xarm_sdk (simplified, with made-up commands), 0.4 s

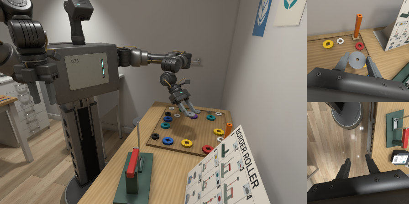R 360 -260 1153, 0 0 -100, 74 67 0, 45. L 559 314 987, 74 2 -68, 2 -100 0, 51. Camera 992 -359 1377, -66 63 -40, 69 73 1
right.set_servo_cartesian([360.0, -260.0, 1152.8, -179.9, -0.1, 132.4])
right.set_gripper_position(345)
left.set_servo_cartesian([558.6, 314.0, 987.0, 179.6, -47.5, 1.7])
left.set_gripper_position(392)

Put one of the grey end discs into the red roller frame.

right.set_servo_cartesian([359.9, -260.2, 1153.1, -180.0, -0.1, 132.4])
left.set_servo_cartesian([533.3, 217.3, 1027.9, 180.0, -46.9, -9.0])
left.set_gripper_position(316)
